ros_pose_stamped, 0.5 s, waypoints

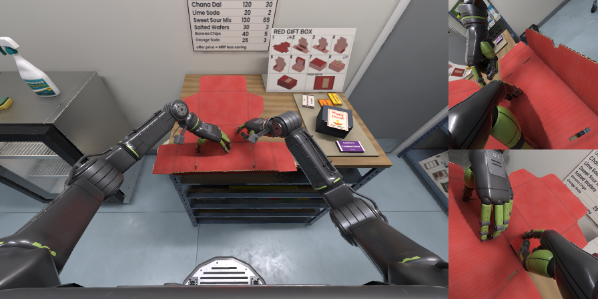R 570 -105 891, 7 5 -100, 85 51 9, 0, tips 32 78 95, 30 111 121, 5 40 64, -9 37 59, -22 37 55. L 544 43 865, 1 -4 -100, 0 100 -4, 96, tips 15 13 122, 21 -104 125, 4 -106 126, -13 -107 121, -28 -104 102. Base. Head 0 52. Camera 95 0 1437, 62 0 -78, -1 -100 0
right_pose: {position: {x: 0.5695, y: -0.1048, z: 0.8910}, orientation: {x: 0.492, y: 0.869, z: 0.039, w: 0.020}}
right_gripper: {position: 0.0000}
right_thumb: {thumb_x: 0.0323, thumb_y: 0.0781, thumb_z: 0.0947}
right_index: {index_x: 0.0304, index_y: 0.1115, index_z: 0.1210}
right_middle: {middle_x: 0.0054, middle_y: 0.0399, middle_z: 0.0643}
right_ring: {ring_x: -0.0095, ring_y: 0.0375, ring_z: 0.0591}
right_little: {little_x: -0.0218, little_y: 0.0372, little_z: 0.0546}
left_pose: {position: {x: 0.5440, y: 0.0431, z: 0.8649}, orientation: {x: 0.002, y: 1.000, z: -0.018, w: 0.007}}
left_gripper: {position: 0.0960}
left_thumb: {thumb_x: 0.0154, thumb_y: 0.0129, thumb_z: 0.1217}
left_index: {index_x: 0.0207, index_y: -0.1043, index_z: 0.1247}
left_middle: {middle_x: 0.0037, middle_y: -0.1064, middle_z: 0.1255}
left_ring: {ring_x: -0.0126, ring_y: -0.1066, ring_z: 0.1214}
left_little: {little_x: -0.0282, little_y: -0.1045, little_z: 0.1022}
base: {forward: 0.0000, left: 0.0000, turn_left: 0.000}
head: {pan: -0.006, tilt: 0.901}

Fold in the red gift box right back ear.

right_pose: {position: {x: 0.5593, y: -0.1547, z: 0.9310}, orientation: {x: 0.409, y: 0.909, z: 0.069, w: 0.029}}
right_thumb: {thumb_x: 0.0322, thumb_y: 0.0780, thumb_z: 0.0947}
right_index: {index_x: 0.0290, index_y: 0.1104, index_z: 0.1211}
right_middle: {middle_x: 0.0055, middle_y: 0.0399, middle_z: 0.0646}
right_ring: {ring_x: -0.0095, ring_y: 0.0375, ring_z: 0.0589}
right_little: {little_x: -0.0220, little_y: 0.0372, little_z: 0.0554}
left_pose: {position: {x: 0.5405, y: 0.0454, z: 0.8486}, orientation: {x: 0.007, y: 1.000, z: -0.009, w: 0.004}}
left_gripper: {position: 0.0881}
left_thumb: {thumb_x: 0.0126, thumb_y: 0.0080, thumb_z: 0.1226}
left_index: {index_x: 0.0207, index_y: -0.1054, index_z: 0.1245}
left_middle: {middle_x: 0.0047, middle_y: -0.1004, middle_z: 0.1265}
left_ring: {ring_x: -0.0125, ring_y: -0.1060, ring_z: 0.1214}
left_little: {little_x: -0.0280, little_y: -0.1041, little_z: 0.1018}
base: {forward: 0.0001, left: 0.0001, turn_left: 0.000}
head: {pan: -0.014, tilt: 0.901}
